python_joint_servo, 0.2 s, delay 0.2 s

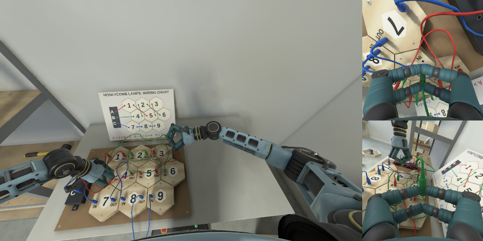R joints 43 41 -69 97 127 -35 -7, 454 35 185, 7 96 -28, 96 1 28, 5, tips 18 -10 107, 19 11 107, -19 5 107, -19 -5 107. L joints 73 91 -105 130 -110 53 88, 343 305 98, 15 -17 -97, 71 71 -2, 0, tips 19 4 110, 19 -7 111, -19 -8 109, -19 9 109. Torso joints 772. Base. Head -5 48. Camera 131 -6 671, 67 -6 -74, -9 -100 0
right.servo_j([0.754, 0.714, -1.198, 1.685, 2.221, -0.608, -0.120])
right.gripper.move(0.005)
right.move_thumb(0.018, -0.010, 0.107)
right.move_index(0.019, 0.011, 0.107)
right.move_middle(-0.019, 0.005, 0.107)
right.move_ring(-0.019, -0.005, 0.107)
left.servo_j([1.276, 1.583, -1.827, 2.261, -1.914, 0.922, 1.528])
left.gripper.move(0.000)
left.move_thumb(0.019, 0.004, 0.110)
left.move_index(0.019, -0.007, 0.111)
left.move_middle(-0.019, -0.008, 0.109)
left.move_ring(-0.019, 0.009, 0.109)
torso.move(0.772)
base.move(0.000, 0.000, 0.000)
head.move(-0.087, 0.837)

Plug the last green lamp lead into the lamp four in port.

right.gripper.move(0.000)
right.move_thumb(0.018, -0.004, 0.104)
right.move_index(0.019, 0.001, 0.100)
right.move_middle(-0.019, -0.004, 0.099)
right.move_ring(-0.019, 0.004, 0.099)
left.servo_j([1.232, 1.581, -1.862, 2.235, -1.968, 0.793, 1.529])
left.move_thumb(0.019, -0.002, 0.106)
left.move_index(0.019, 0.002, 0.104)
left.move_middle(-0.019, -0.001, 0.104)
left.move_ring(-0.019, 0.003, 0.105)
